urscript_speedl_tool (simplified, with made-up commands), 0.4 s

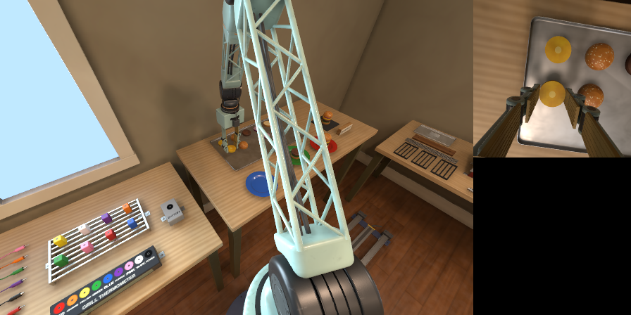R -32 717 837, 0 100 0, 82 0 57, 54. Camera 765, 0 69 72, 100 0 0

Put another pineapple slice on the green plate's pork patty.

speedl(in_tool([-0.109, 0.142, -0.064, 0.00, 0.00, 0.00]), a=5)
rq_move(178)
